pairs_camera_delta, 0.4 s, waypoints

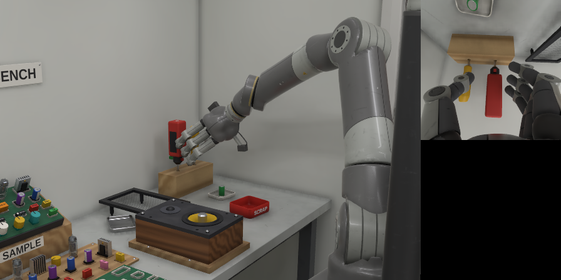R -42 26 1627, -60 55 58, -60 18 -78, 71, tips 0 -48 176, 30 45 178, 0 46 178, -30 46 178. Base. Camera 1341, 1 -97 -23

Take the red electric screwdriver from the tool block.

position x=-42 y=-22 z=+9 rotation rx=+1.3 ry=-0.4 rz=+1.6 grip=-1 thumb thumb_x=+0 thumb_y=+1 thumb_z=+0 index index_x=+0 index_y=+0 index_z=+0 middle middle_x=+0 middle_y=+0 middle_z=+0 ring ring_x=+0 ring_y=+0 ring_z=+0 | base forward=+0 left=+0 turn_left=+0.0
